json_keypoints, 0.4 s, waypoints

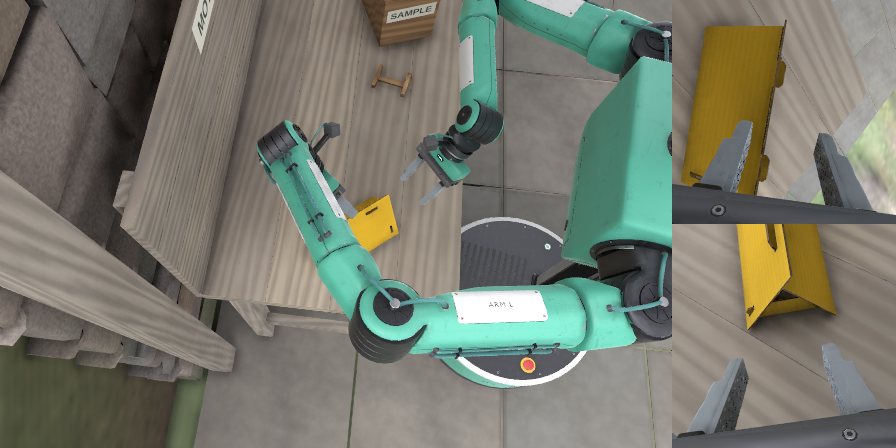R 440 26 96, 38 45 -81, 77 -64 1, 60. L 576 141 162, -59 4 -81, -66 55 51, 50. Base. Camera 492 543 1154, 8 -34 -94, -96 -29 2
{"right": {"points": [394.0, -28.8, 192.3, 409.2, 51.0, 95.5, 470.4, 0.2, 95.9]}, "left": {"points": [646.9, 135.8, 258.6, 552.8, 159.6, 179.9, 599.2, 121.5, 144.0]}, "base": [0.0, 0.0, 0.000]}

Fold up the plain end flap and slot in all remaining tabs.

{"right": {"points": [392.2, -31.7, 209.8, 406.0, 47.0, 111.8, 467.3, -3.8, 112.1]}, "left": {"points": [647.4, 136.5, 268.1, 553.6, 160.2, 189.0, 599.9, 121.6, 153.4]}, "base": [0.0, 0.1, 0.000]}
